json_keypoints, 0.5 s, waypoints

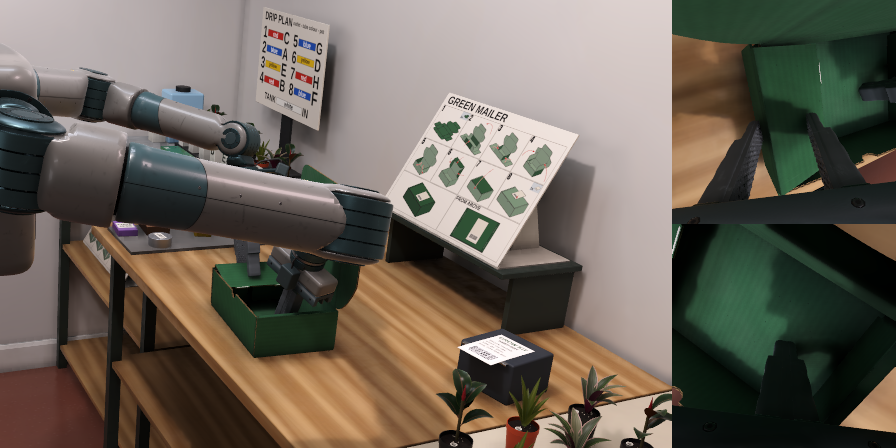R 590 36 15, -10 30 -95, 29 -90 -31, 0. L 602 205 74, 0 -37 -93, -8 -93 37, 49. Base. Camera -158 -1354 721, 50 82 -29, 87 -49 11
{"right": {"points": [601.4, 0.0, 128.9, 587.0, 44.7, 18.0, 592.8, 26.6, 11.8]}, "left": {"points": [601.7, 249.1, 185.8, 599.2, 173.1, 86.8, 604.7, 237.0, 61.5]}, "base": [0.0, 0.0, 0.000]}

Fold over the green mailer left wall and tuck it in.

{"right": {"points": [600.6, 1.0, 112.5, 586.0, 45.2, 1.4, 591.9, 26.9, -4.8]}, "left": {"points": [602.8, 215.8, 179.5, 601.2, 174.0, 62.6, 608.4, 237.2, 57.3]}}
